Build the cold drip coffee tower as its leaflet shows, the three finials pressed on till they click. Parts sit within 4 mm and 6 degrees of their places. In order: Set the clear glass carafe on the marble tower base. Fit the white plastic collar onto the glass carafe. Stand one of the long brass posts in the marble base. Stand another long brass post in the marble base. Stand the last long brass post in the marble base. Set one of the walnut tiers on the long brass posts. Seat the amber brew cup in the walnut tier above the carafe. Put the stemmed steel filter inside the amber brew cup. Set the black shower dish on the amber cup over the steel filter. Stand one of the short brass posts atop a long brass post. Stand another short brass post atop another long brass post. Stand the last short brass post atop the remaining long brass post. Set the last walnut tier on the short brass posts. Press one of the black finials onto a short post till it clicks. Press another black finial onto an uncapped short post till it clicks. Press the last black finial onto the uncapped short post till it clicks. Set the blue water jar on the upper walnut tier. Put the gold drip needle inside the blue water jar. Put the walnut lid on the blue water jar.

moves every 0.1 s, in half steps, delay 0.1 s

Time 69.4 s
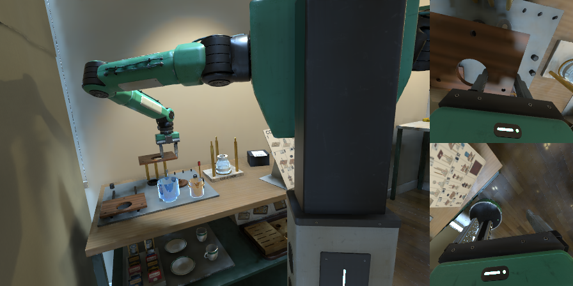C513 R672500489500600501599500483110e721459412 L440575519501600499593500537057e406483439

L589440534500500500500
L588442533
L589440534
L589442534
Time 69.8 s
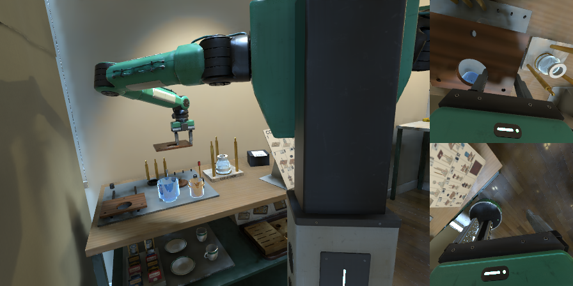C513 R672500489500600501599500484110e721459412 L459563527501600500593500537057e409482450

L591450535
L594458538e541492576
L598472540e550490582
L601486540
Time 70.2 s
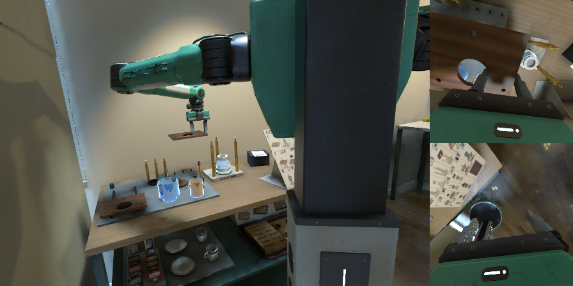C513 R672500489500600501599500484110e721459412 L478553535501600499593500536057e416481464

L602498539
L602504539
L595512537
L588514535e570508566
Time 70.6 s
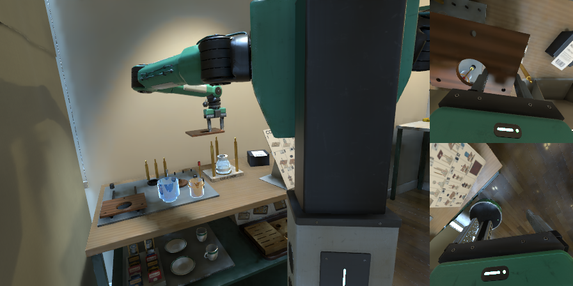C513 R672500489500600501599500484110e721459412 L500554544501600499593500536057e429482481

L574512529e561502553
L560510523
L541506514
L525502506
